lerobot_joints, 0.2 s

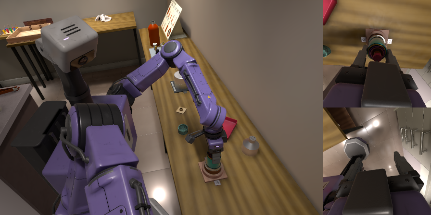R joints 160 -16 -62 108 53 -93 -38, 329 -491 290, 0 0 -100, 0 -100 0, 94. L joints 121 30 65 111 -47 -87 105, 450 68 118, 9 1 -100, 11 -99 0, 55. Torso joints 685. Base. Camera 337 -438 800, -11 76 -65, 99 6 -9
{"right_j1.pos": 160.3, "right_j2.pos": -15.6, "right_j3.pos": -61.7, "right_j4.pos": 107.7, "right_j5.pos": 52.9, "right_j6.pos": -92.6, "right_j7.pos": -38.1, "right_grip.pos": 100, "left_j1.pos": 121.3, "left_j2.pos": 29.6, "left_j3.pos": 65.2, "left_j4.pos": 110.6, "left_j5.pos": -46.9, "left_j6.pos": -86.6, "left_j7.pos": 104.9, "left_grip.pos": 59, "t1.pos": 684.5, "forward.pos": 0.0, "left.pos": 0.0, "turn_left.pos": 0.0}

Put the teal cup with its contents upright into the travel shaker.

{"right_j1.pos": 160.3, "right_j2.pos": -15.6, "right_j3.pos": -61.7, "right_j4.pos": 107.8, "right_j5.pos": 52.9, "right_j6.pos": -92.4, "right_j7.pos": -38.2, "right_grip.pos": 100, "left_j1.pos": 118.0, "left_j2.pos": 29.7, "left_j3.pos": 64.8, "left_j4.pos": 111.2, "left_j5.pos": -51.2, "left_j6.pos": -84.8, "left_j7.pos": 105.6, "left_grip.pos": 48, "t1.pos": 685.5, "forward.pos": 0.0, "left.pos": 0.0, "turn_left.pos": 0.0}
